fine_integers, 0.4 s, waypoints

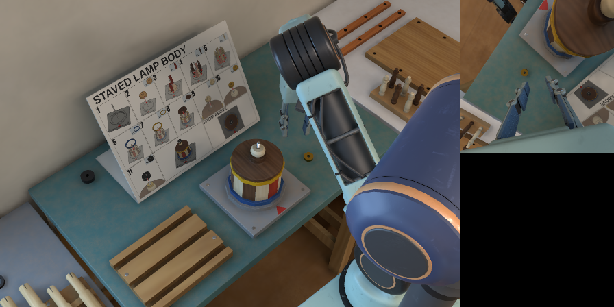R 485 -220 914, 1 0 -100, 50 87 0, 43. Base. Camera -162 518 2028, 48 -39 -78, -62 -78 1
48452,-21961,91419,8119,30286,-45,4273,0,0,0

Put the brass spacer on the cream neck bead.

45160,-24775,85260,8116,30307,-9,4273,1,2,0
